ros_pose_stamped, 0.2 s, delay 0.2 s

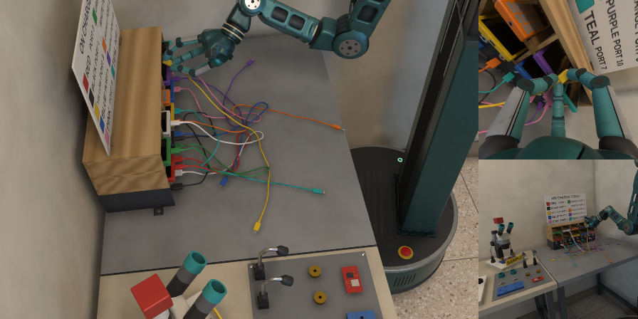R 606 95 169, 92 21 -34, 36 -81 47, 13, tips 0 -9 153, 22 13 155, -9 5 153. Base. Camera 245 1081 1058, 13 -61 -78, -99 -14 -6
pose: {position: {x: 0.6064, y: 0.0946, z: 0.1694}, orientation: {x: 0.761, y: 0.300, z: 0.569, w: 0.084}}
gripper: {position: 0.0131}
thumb: {thumb_x: 0.0000, thumb_y: -0.0091, thumb_z: 0.1529}
index: {index_x: 0.0218, index_y: 0.0126, index_z: 0.1548}
middle: {middle_x: -0.0088, middle_y: 0.0051, middle_z: 0.1534}
base: {forward: 0.0000, left: 0.0000, turn_left: 0.000}

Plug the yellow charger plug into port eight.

pose: {position: {x: 0.5986, y: 0.0927, z: 0.1863}, orientation: {x: 0.761, y: 0.300, z: 0.569, w: 0.084}}
gripper: {position: 0.0000}
thumb: {thumb_x: 0.0000, thumb_y: -0.0079, thumb_z: 0.1524}
index: {index_x: 0.0147, index_y: 0.0081, index_z: 0.1519}
middle: {middle_x: -0.0058, middle_y: 0.0036, middle_z: 0.1514}
